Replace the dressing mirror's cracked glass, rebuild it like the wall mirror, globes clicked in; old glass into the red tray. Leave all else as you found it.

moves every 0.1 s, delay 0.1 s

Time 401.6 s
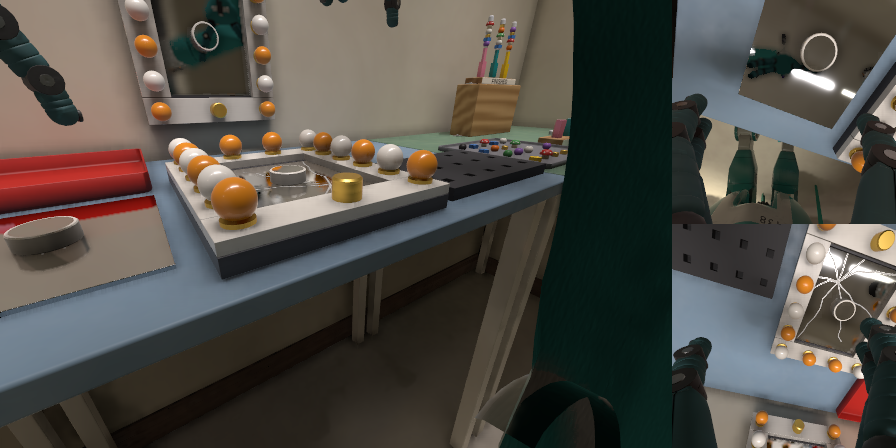C524 R511475366500600500440500420126t500425646i512574647m488574647e576444341 L439504291499600500559500581126t500575645i512426647m488426647e399455228 E446524

hold
R500497500 L500497500
R501491500e500496501 L500491500e501494500
R501483500501500501500e500489501 L500483500e503486499
R500476500e500482500 L500476500501500501500e504479498
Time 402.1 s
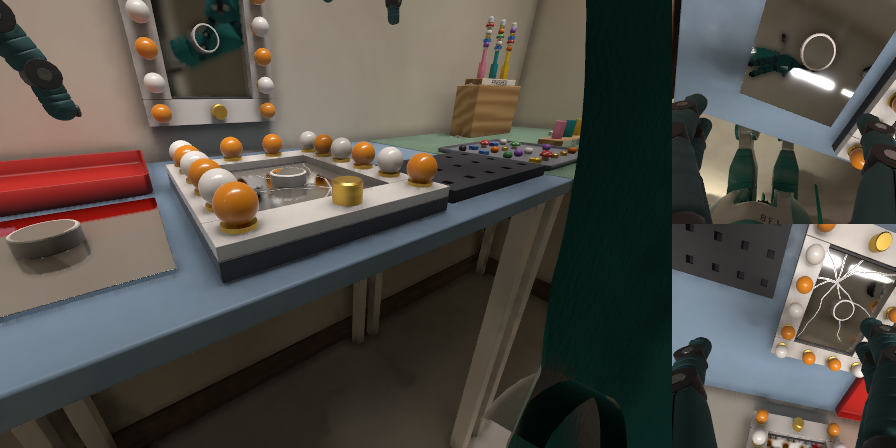C524 R512474366499600500440500420126t500425646i512574647m488574647e576445341 L439503290499600500559500581126t500575645i512426647m488426647e400456228 E446524

R501472499e498479500 L500472500e505476498
R501474499500500500500e499478499 L500474500e505477497
R500477500e501476497 L500477500e505477497
R500481500e502476496 L500481500500500501500e505478496
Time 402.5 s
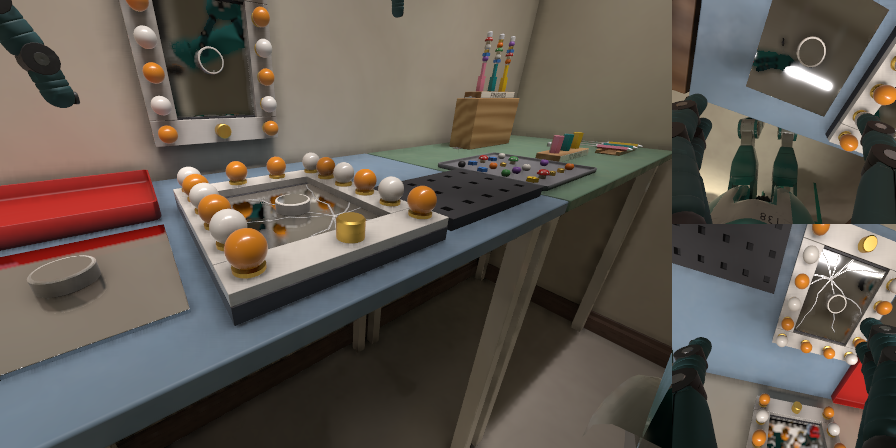C524 R513472365498600501440500420126t500425646i512574647m488574647e576446340 L440501290498600501559500581126t500575645i512426647m488426647e403456226 E446524

R500482499e503476496 L501483500e506479496
R501481499e504474495 L501481500e506479496
R500480500501500501500e504471494 L500480500e507477494
R500481500e504469493 L500480500e508476494
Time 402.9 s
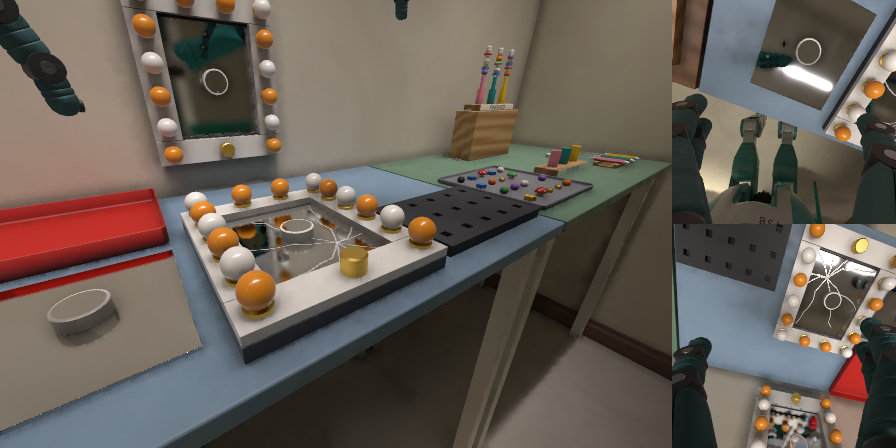C524 R514473364498600501440500420126t500425646i512574647m488574647e578445337 L441502289497600501559501581126t500575645i512426647m488426647e406456224 E446524

R500481500500500500500e503465491 L500481500e510476493
R500483500e502459489 L500483500e512476492
R499487501500500499500e501452484 L500489500500500499500e514478492
R499495501499500499500e497458485 L500497500499500498500e511488494
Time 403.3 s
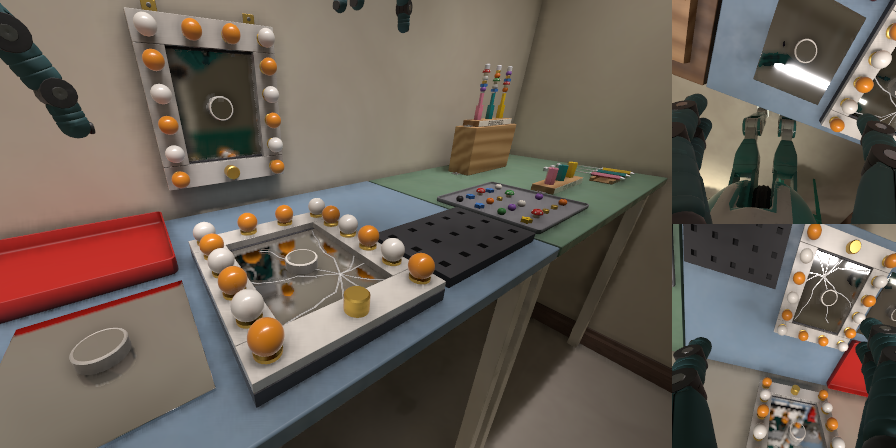C524 R515478363498600501441500420126t500425646i512574647m488574647e580443333 L442507288498600501559501581126t500575645i512426647m488426647e412458220 E446524

R499504502499501498500e496479492 L499504500
Re496496499 L499506500
hold
R501497500500500501500
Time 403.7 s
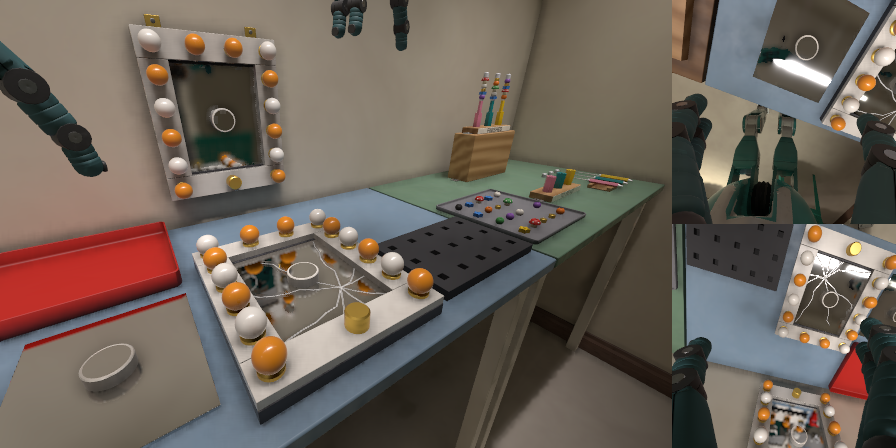C524 R514483364501600500440501420126t500425646i512574647m488574647e579435328 L442513288500600500559500581126t500575645i512426647m488426647e415460219 E446524

hold
E540500
hold
hold
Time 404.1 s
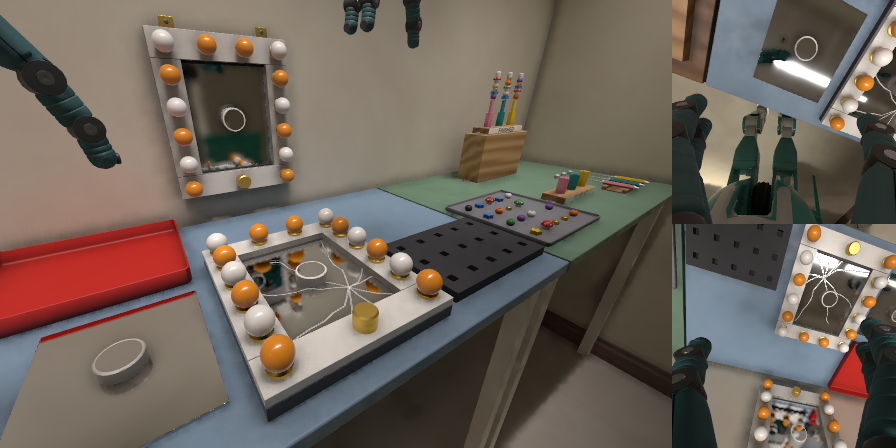C524 R524482362500600500435500424126t500425646i512574647m488574647e586435323 L446512292499600500564500577126t500575645i512426647m488426647e414460224 E450524

hold
hold
hold
E506503
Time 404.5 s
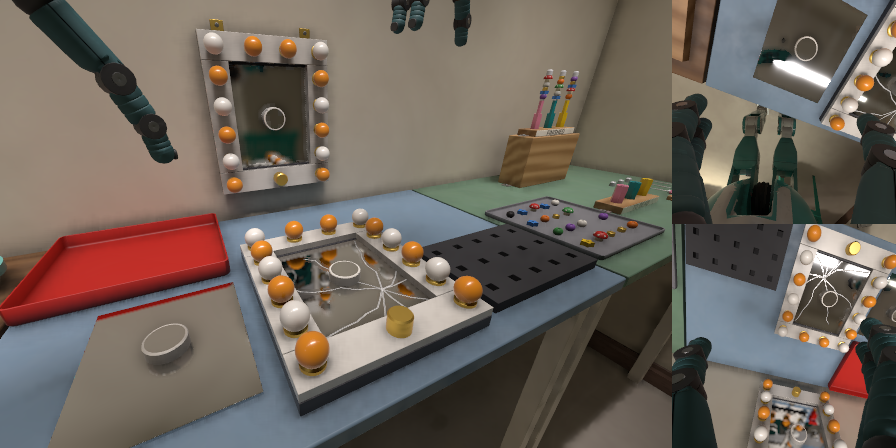C524 R533482360500600500430500429126t500425646i512574647m488574647e593436316 L451512295499600500570500572126t500575645i512426647m488426647e414460231 E454524

E527515
E558534
E590553
E609565
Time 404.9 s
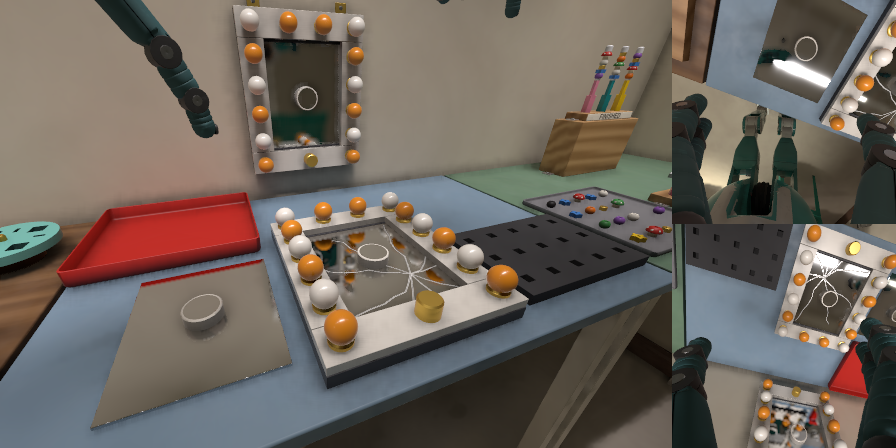C528 R552480354500600500420500440126t500425646i512574647m488574647e604434303 L461510302499600500579500561126t500575645i512426647m488426647e416458243 E462529

E610565
E591554
E558534
hold
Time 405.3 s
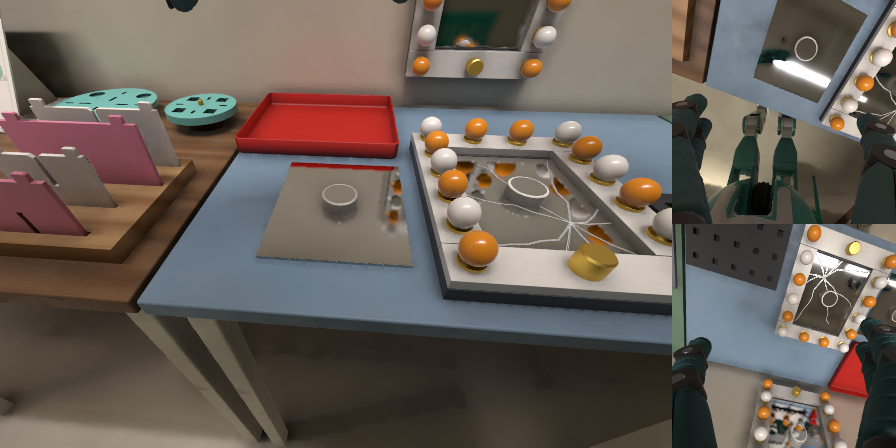C543 R601475322500600500402500479126t500425646i512574647m488574647e626428252 L496504312500600501598500522126t500575645i512426647m488426647e430452278 E487544

hold
hold
hold
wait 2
B500500499
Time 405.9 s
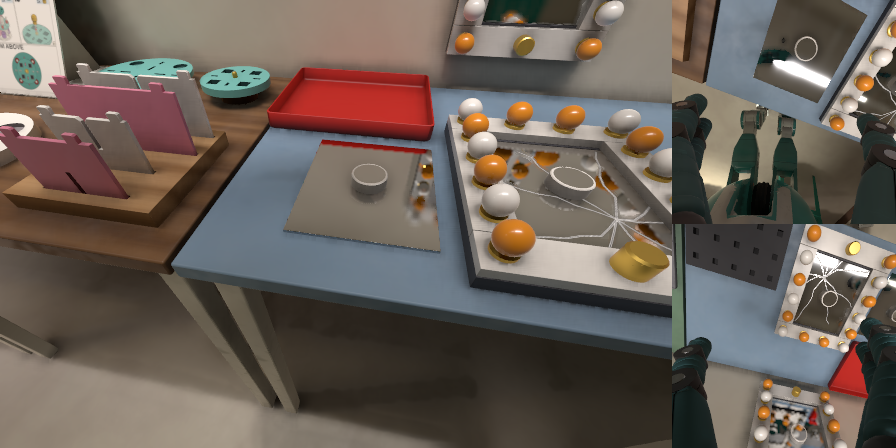C545 R606474315500600500401500485126t500425646i512574647m488574647e628427245 L502503313500600501599500516126t500575645i512426647m488426647e434451283 E491546

B504498492
B510495478
B516491462
B522488448
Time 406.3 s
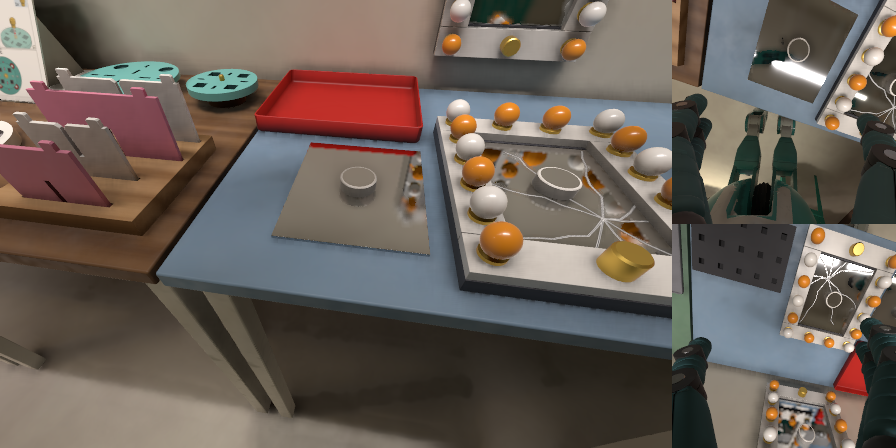C545 R606473315500600501401500485126t500425646i512574647m488574647e627427246 L502503313500600501599500516126t500575645i512426647m488426647e432451281 E491546

B526485438
B529484431
B530483428
B529483430
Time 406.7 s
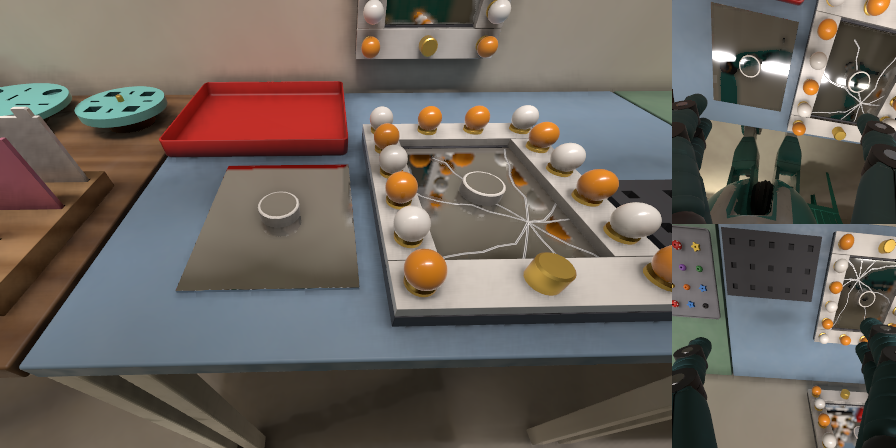C545 R606474315500600500401500485126t500425646i512574647m488574647e626427246 L502503313500600501599500516126t500575645i512426647m488426647e431451279 E491546

B526484435
B523487444
B518491457
B512494471
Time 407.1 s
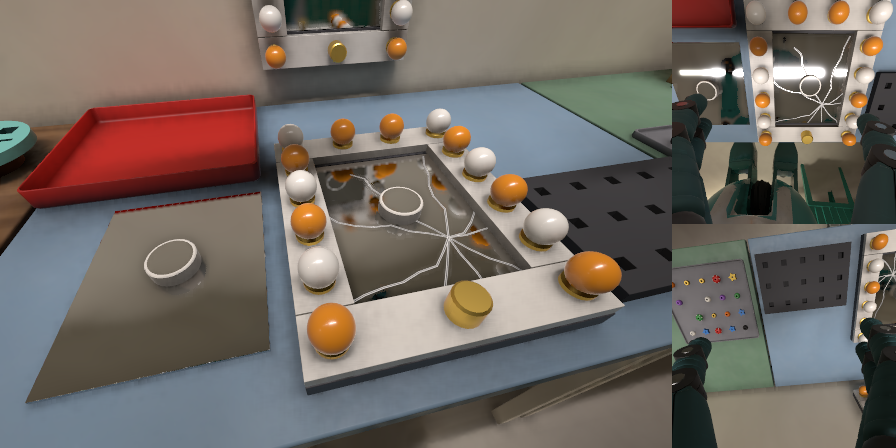C545 R606474315500600500401500485126t500425646i512574647m488574647e627427244 L502503313499600501599501516126t500575645i512426647m488426647e433451283 E491546

B505497487
hold
hold
hold
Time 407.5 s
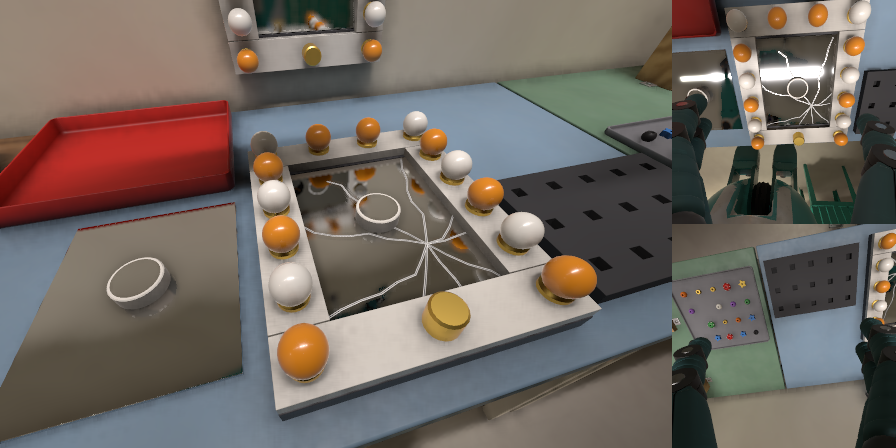C545 R606474315500600500401500485126t500425646i512574647m488574647e628427245 L502503313499600501599500516126t500575645i512426647m488426647e434451283 E491546

hold
hold
hold
hold
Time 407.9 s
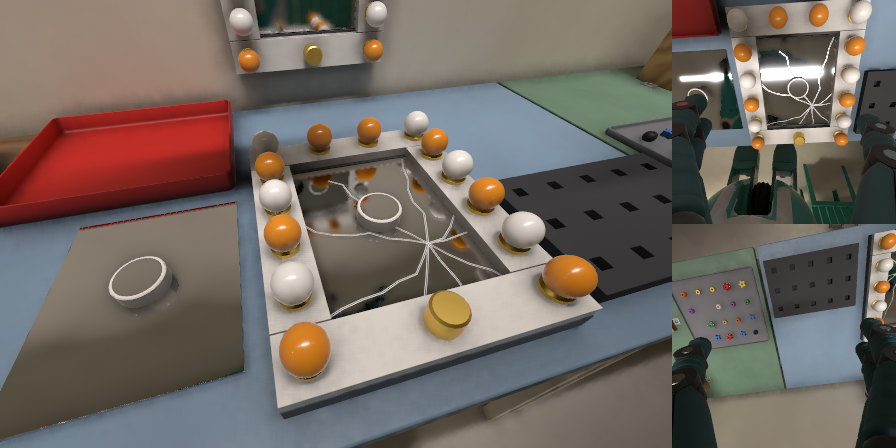C545 R606474315500600500401500485126t500425646i512574647m488574647e628427245 L502503313500600501599500516126t500575645i512426647m488426647e434451283 E491546

Rt500503500i500497500m500497500 L496508497500499500500t500497500i500503500m500503500
Rt500512500i500489500m500489500 L492518495t500488500i500512500m500512500
Ri500488500m500488500 L486530493500498500500t500488500i500512500m500512500
Rt500510500i500489500m500489500 L482537490500497500500t500489500i500511500m500511500
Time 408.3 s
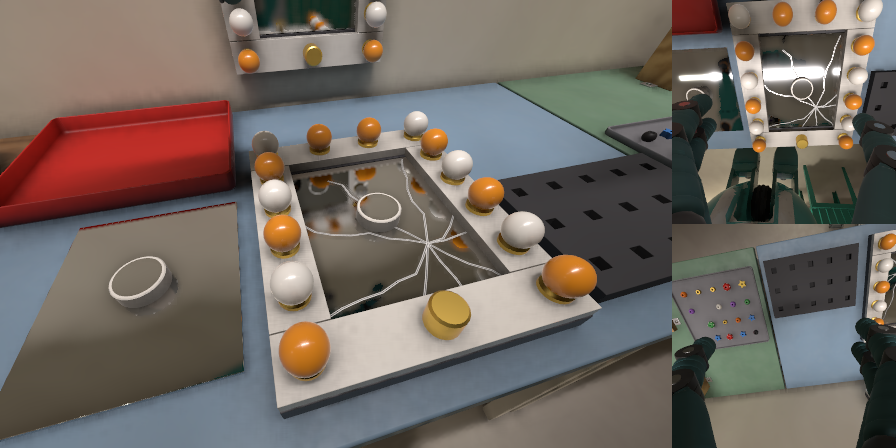C545 R606474315500600500401500485113t500434646i512564647m488564647e628427245 L498510311500600501598500517113t500566646i512436647m488436647e429455283 E491546

Rt500507499i500490499m500490499 L480541488500496500500t500493500i500511500m500511500
Rt500506500i500489500m500489500 L480541488499496500500t500494500i500511500m500511500
Rt500506500i500489500m500489500 L480541489499496499500t500495500i500511500m500511500
Rt500506500i500488500m500488500 L481539489500497499500t500494500i500511500m500511500
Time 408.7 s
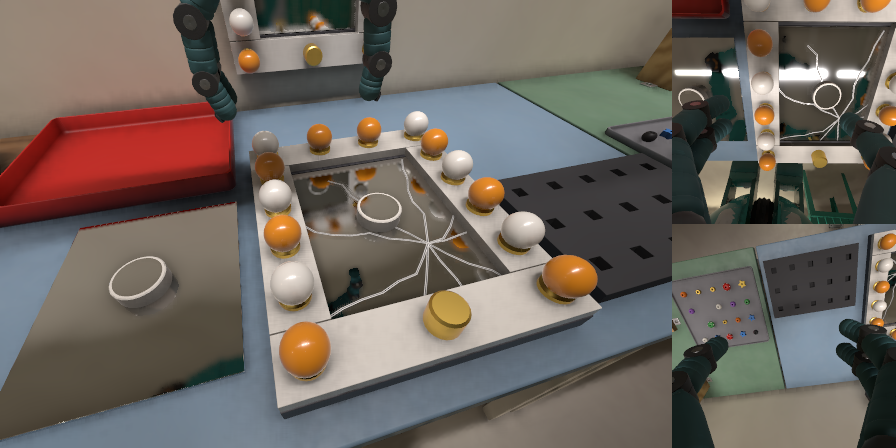C545 R606474315500600500401500485095t500442646i512554647m488554647e628427245 L491526306500600500597500522095t500558646i512447647m488447647e422462281 E491546

Rt500507500i500489500m500489500 L485532491500498500500t500493500i500511500m500511500
Rt500508500i500489500m500489500 L490523493500498500500t500492500i500504500m500504500
Rt500509500i500488500m500488500 L495511497t500491500i500504500m500504500
Rt500509500i500488500m500488500 L498504499t500491500i500504500m500504500
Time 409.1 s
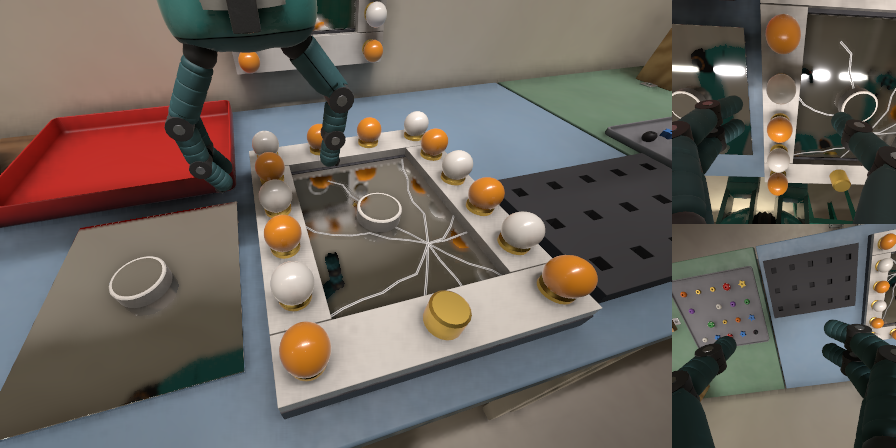C545 R606474315500600500401500485072t500451646i512540647m488540647e628427245 L485539303500600500597500526076t500549646i512456647m488456647e415470278 E491546

Rt500509500i500495500m500495500 Lt500499500i500501500m500501500
Rt500509500i500495500m500495500 L500500500t500495499i500507499m500507499
Rt500511500 Lt500499500i500502500m500502500
Rt500502499i500496499m500496499 Lt500497500i500501500m500501500
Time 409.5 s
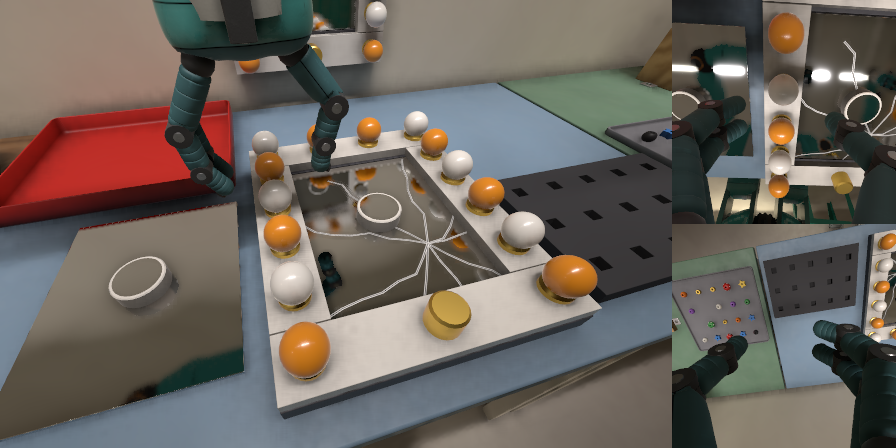C545 R606474315500600500401500485056t500460646i512533647m488533647e628427245 L485539303500600500597500526067t500545646i512460647m488460647e415470278 E491546

R502502499500501500500t500512498i500489498m500489498 Lt500492500i500505500m500505500
R505505497500502500500t500502500i500499500m500499500 Lt500497500i500499500m500499500
R508510495499504499500t500513498i500493499m500493499
R511514494499506499500t500500501i500505501m500505501 Lt500502500
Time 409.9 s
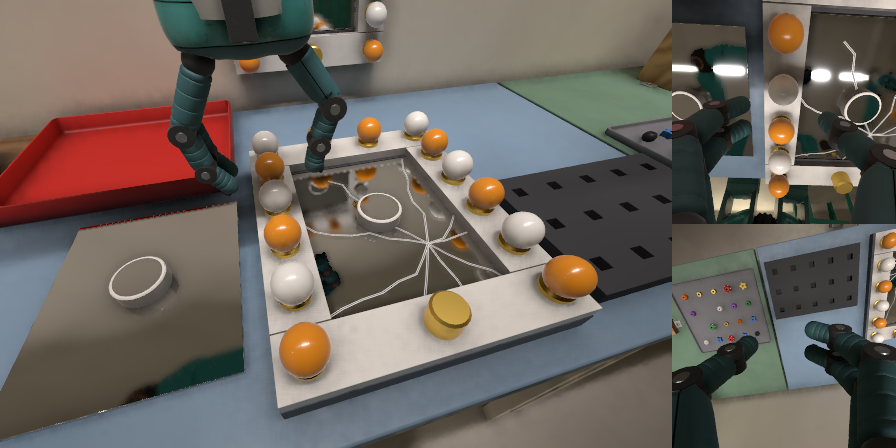C545 R608475314500600500401500488042t500468645i512527646m488527646e629428244 L485539303500600500597500526060t500539646i512462647m488462647e415470278 E491546

R512519492499507499500
R512524491499507500500
R510529490498508500500
R507535490497508500500t500499500
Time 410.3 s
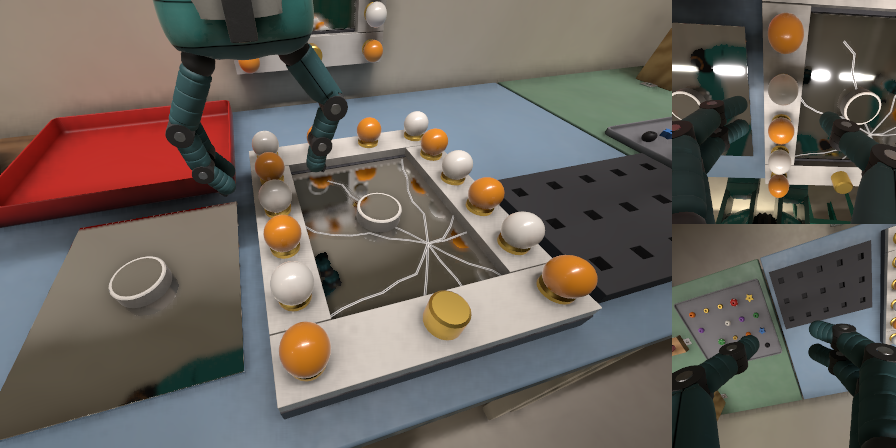C545 R613484311501600498400501498044t500469646i512530647m488530647e633435242 L485539303500600500597500526064t500541646i512460647m488460647e415470278 E491546

R501539490497507500500e512526497
R494542491497506501500e513535501
R485546493497505501500e510539507
R475548494497503501500e507538509
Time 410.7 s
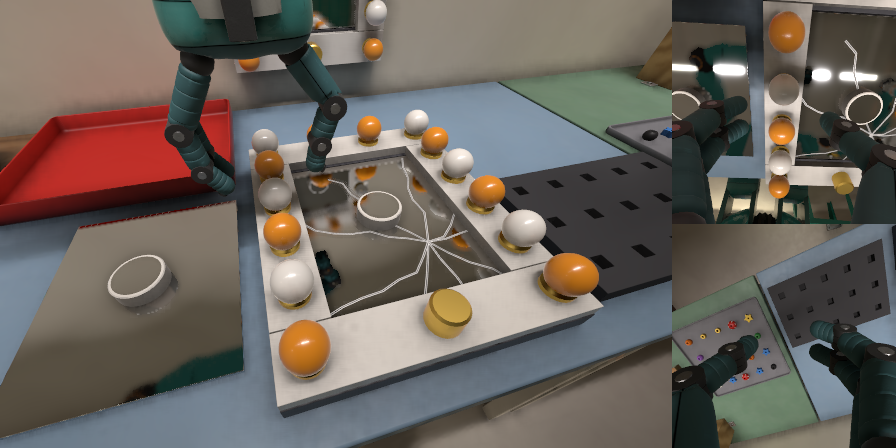C545 R612500307500600494400500508045t500468646i512531647m488531647e637445240 L485538303500600500597500526064t500541646i512460647m488460647e415471279 E491546

R467549494497501501500e502540515 Le500502500
R459543495498498502500e498538518
R452539495499496502500e493535523
R448534495500495501500e490532525
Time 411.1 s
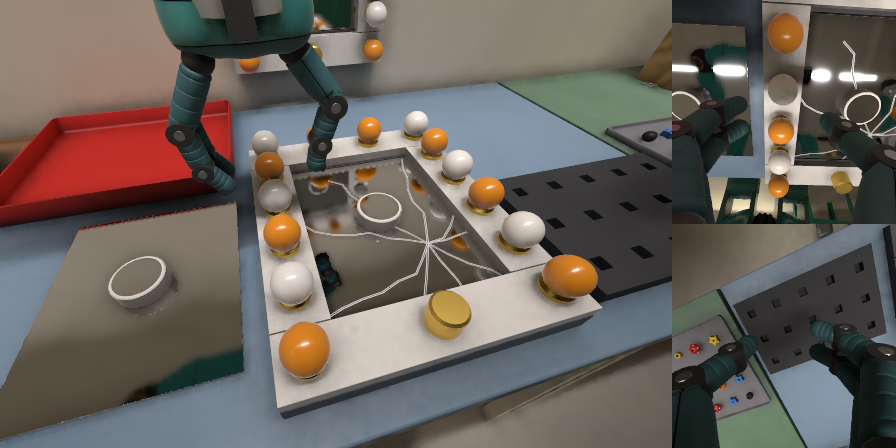C545 R596521304498599490400499507045t500468646i512531647m488531647e638462246 L485538303500600500597500526064t500541646i512460647m488460647e415470278 E491546

R444528494501493501500e486529528
R443525492501491501500e482526531
R445519491502491500500e480519531
R448513490503491500500e479514530
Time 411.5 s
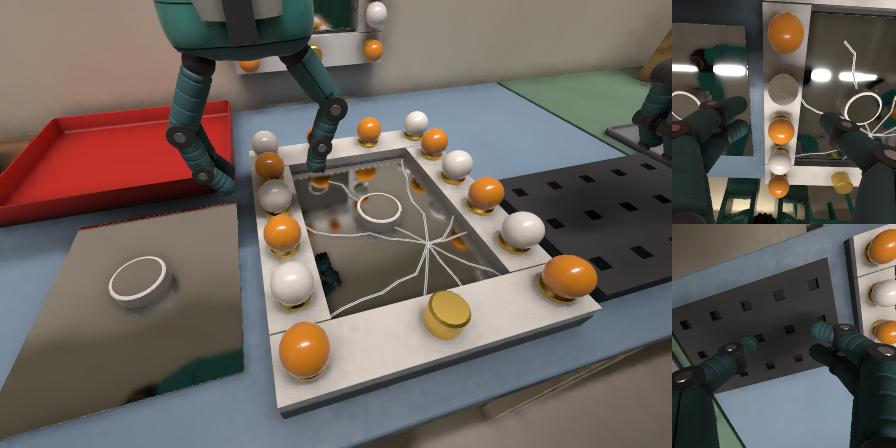C545 R572533302499600491400499496045t500468646i512531647m488531647e633475259 L485539303500600500597500526064t500541646i512460647m488460647e415471278 E491546

R452510489504490501500e479511527
R458508488504491501500e480509524
R464504488503492501500e481505522
R471503489503493500500e483503519
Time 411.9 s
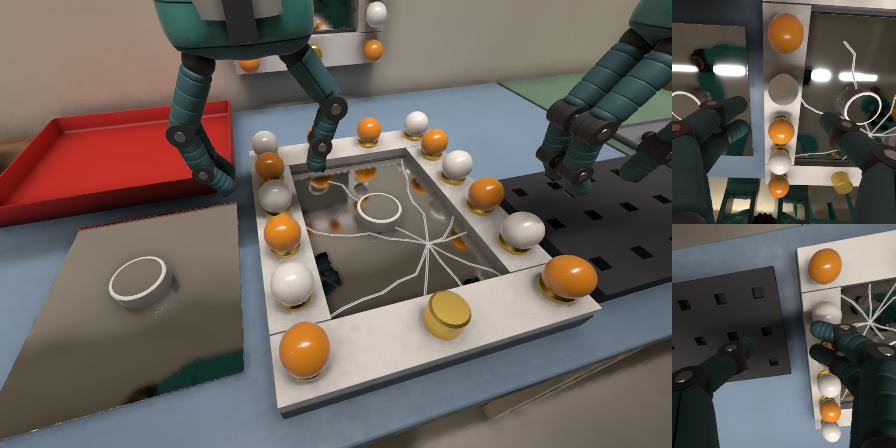C545 R553536297500600496402499483045t500468646i512531647m488531647e624480271 L485539303500600500597500526064t500541646i512460647m488460647e415470278 E491546

R477502491503494500500e486502514
R484500494502496500500e490501510
R491500496501497500500e494500506
R496501498
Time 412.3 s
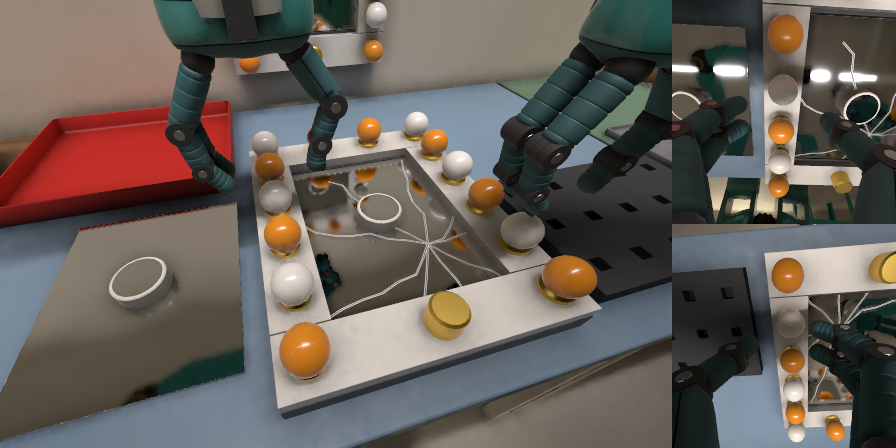C545 R543537294501600500403501474045t500468646i512531647m488531647e616481278 L485539303500600500597500526064t500541646i512460647m488460647e415471278 E491546

hold
hold
R500515500499500501500
R500529501499499501500t500501500
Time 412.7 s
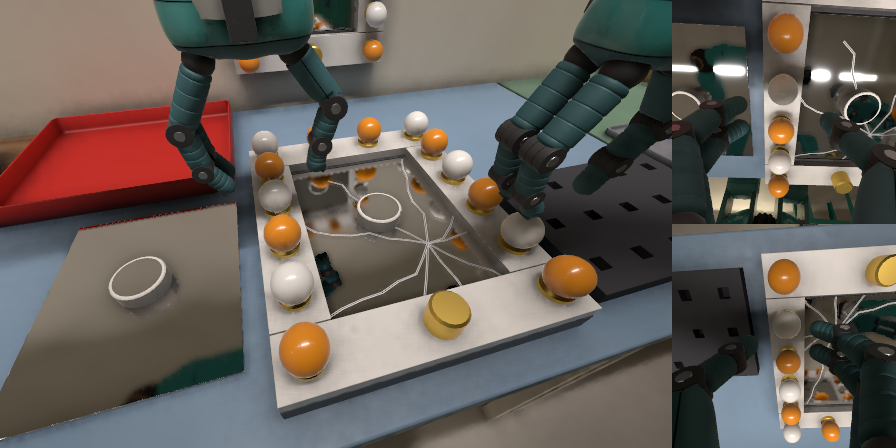C545 R543537294500600500403500474045t500468646i512531647m488531647e616481278 L485538303500600500597500526064t500541646i512460647m488460647e415470278 E491546

R500529501t500507498i500495499m500495499
R500519500t500504500i500497500m500497500
R500510500t500511500i500489500m500489500
R500504500t500510501i500489501m500489501
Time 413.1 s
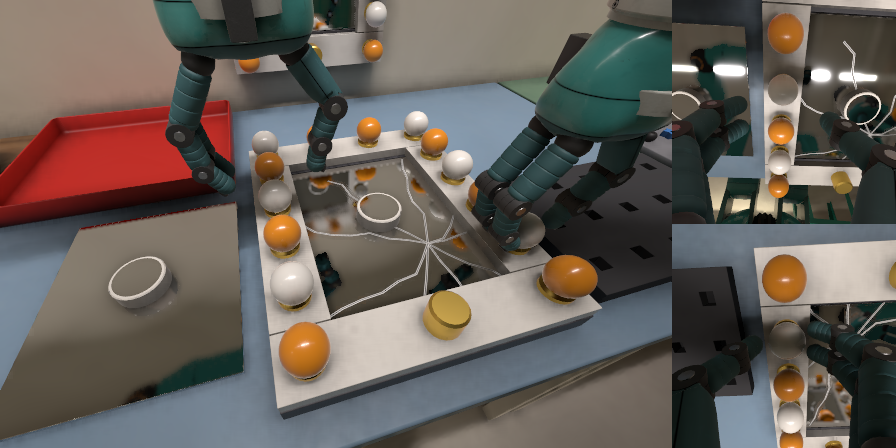C545 R543548294500600499404499473038t500473645i512528646m488528646e616487277 L485538303500600500597500526064t500541646i512460647m488460647e415470278 E491546

R500501500t500503500i500498500m500498500
Rt500510496i500492497m500492497
Rt500521490i500484493m500484493
Rt500529485i500477490m500476490
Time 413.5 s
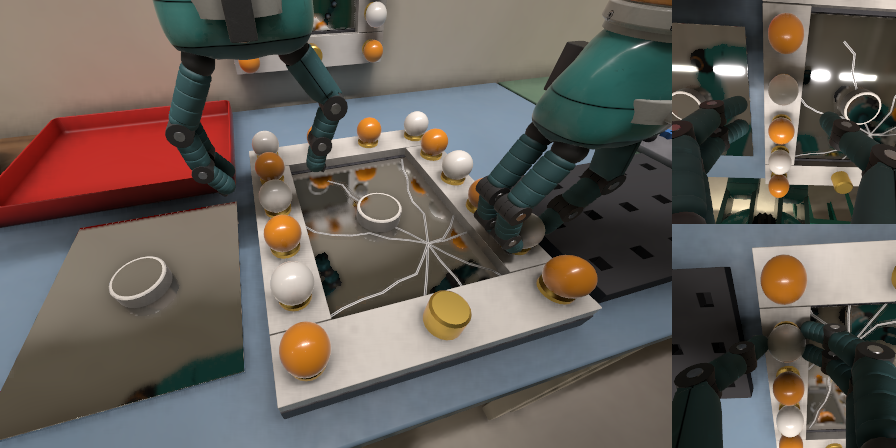C545 R543549294500600499404499473026t500479645i512522646m488522646e616487276 L485539303500600500597500526064t500541646i512460647m488460647e415470278 E491546

Ri500478491
R500495500t500528486i500478492m500476491
R500478500
R500460500
R500469499t500525488i500480492m500477491
